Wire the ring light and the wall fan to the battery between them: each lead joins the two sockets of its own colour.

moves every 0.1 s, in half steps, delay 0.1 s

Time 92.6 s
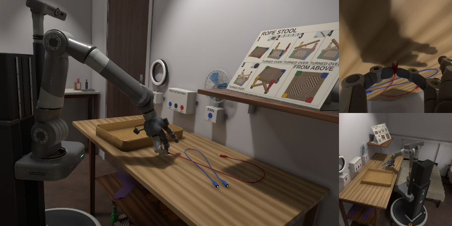C513 R500601491544590502520488597005t500484659i530606671m500512661r470606671e385491494

R440530485500494500500
R460526491499496503500t500514491i500498502m500478485r500498502
R478520496t500513492i500494503m500480487r500494503
R492512498t500510494i500491504m500485491r500491504
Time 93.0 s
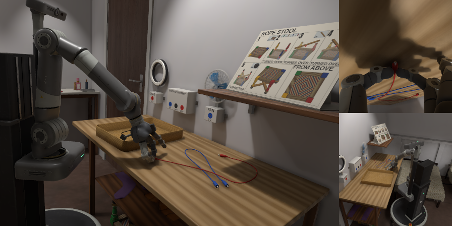C513 R489607488544590504516488598005t500484659i530604672m500512661r470604672e377490494

Ri500492504m500483490r500493503
Rt500512492i500492504m500481487r500495502
Rt500514491m500478485
R500500500500500500500t500516490m500475483
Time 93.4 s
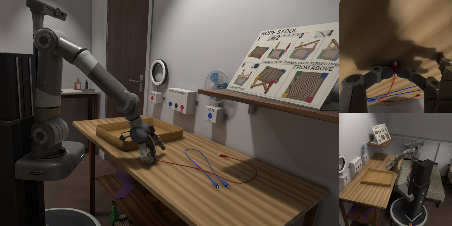C513 R488607488544590505516487598005t500484659i530603672m500512661r470596675e377490494

Rr500499501
Rt500517489i500493504
hold
R500500500500500500500
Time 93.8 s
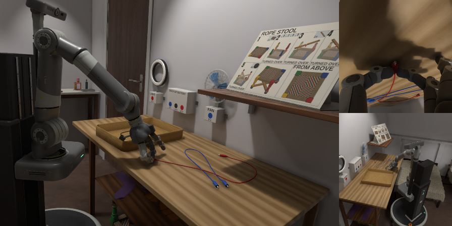C513 R488607488544590506516486598004t500484659i530601673m500512661r470595676e376490494

hold
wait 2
Rt500516490i500496502m500476484
Rt500508495i500498501m500488493
Rt500499500i500501500m500499500
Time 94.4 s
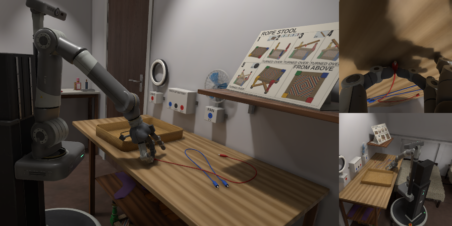C513 R488607488544590506516485597004t500484659i530599674m500512661r470595676e376490494

Rt500498500i500499500m500502500
Rt500497500i500499500m500503500
Rt500495500m500505500
Rt500492500i500506497m500509500r500510495
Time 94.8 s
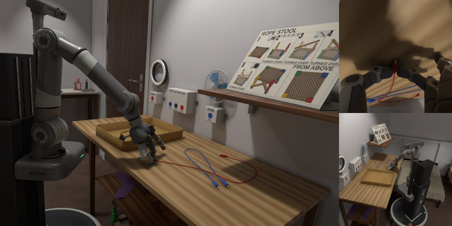C513 R488607488544590506516485598008t500482659i530600673m500513661r470595676e376490494

Rt500494499i500514492r500517491
Ri500517490m500506499r500517490
Rt500499499i500517487m500502499r500516489
Ri500512491r500515489
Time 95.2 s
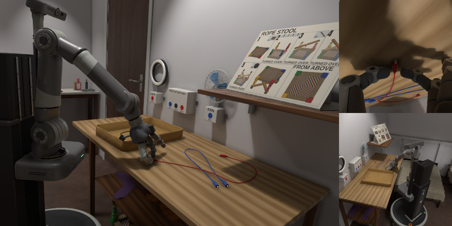C513 R488607488544590506516486598022t500476658i530618663m500521660r470612666e376490494

Ri500505495
Ri500505496r500507494
Ri500505496
hold
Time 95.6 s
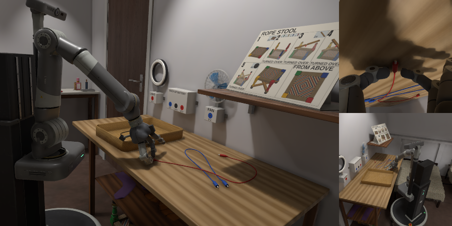C513 R488607488544590506516486598022t500476658i530620661m500521660r470623658e376490494

R502500499499498506500
R502502496497498514500
R503504498500498529500r500501500
R504500499506496544500
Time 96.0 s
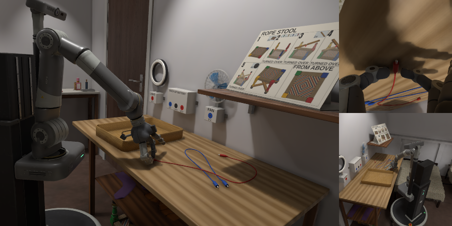C513 R488608488537593505516488598022t500476658i530624657m500521660r470624657e379490494

R506500498509496554500
R508500497511498555500
R508500497511498555500
R506502498512496557500
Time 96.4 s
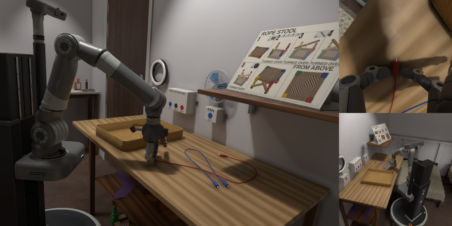C513 R489608488499599512518489598022t500476658i530624657m500521660r470625657e398494490

R506504498513496559500
R507506500512498554500
R506508501511498548500
R503506501508498538500
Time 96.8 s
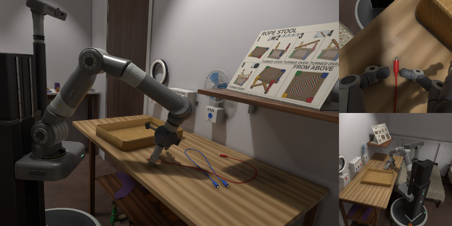C513 R489608487460590519521488597022t500476658i530624657m500521660r470625657e424505485

R503506501507500524500
R499504503503500512500
Rt500500501
hold
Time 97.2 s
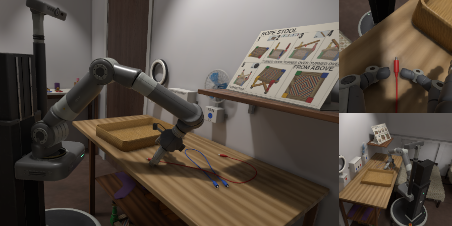C513 R489608487447582522522489597022t500476657i530624657m500521660r470625657e435514483

hold
R496502505t500502501m500497500
R494502509t500504501m500495500
hold
R499502506t500504501m500495500
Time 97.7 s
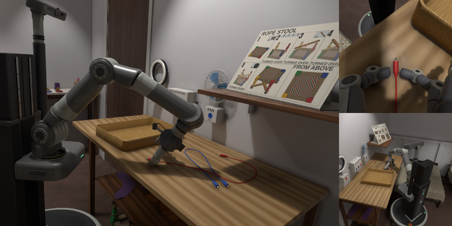C513 R488608488446582522522489597016t500479657i530624657m500518660r470625657e435514483

R499502503m500495500
Rt500503500m500495500
Rt500503500m500495500
Rt500504500m500495500
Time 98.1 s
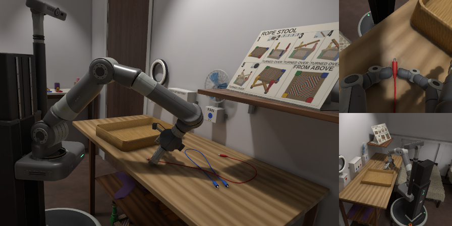C513 R488608488446582522522489597008t500482658i530624657m500513660r470625657e435514483

R498496501503500501500t500499500m500499500
R496490501t500502498i500498501m500496497r500498502
R494480499t500504498i500497503m500493496r500497503
R493468497i500494505r500496504
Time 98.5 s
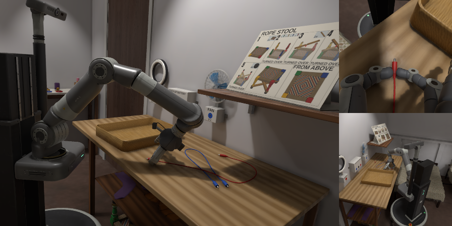C513 R488607488446581523522488597005t500483658i530624658m500511660r470625657e434514483

R489456491t500505498i500492506m500492497r500495505
R484446487501502502500i500494505m500492496r500494505
R474440486501504502500t500506497i500498501m500491495r500495504
R470440491501506502500t500507496m500490494r500495504
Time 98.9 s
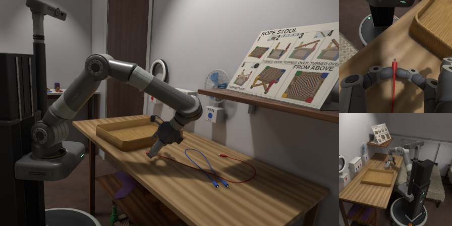C513 R486598487446581523523487597005t500483658i530613667m500511661r470618663e430510483

R468446509498510501500i500502499m500489494
R469456533498518501500t500508496i500503498m500488494r500497502
R473468561498526501500i500502498m500487493
R478478579497532502500t500509495i500499500m500487492r500498501
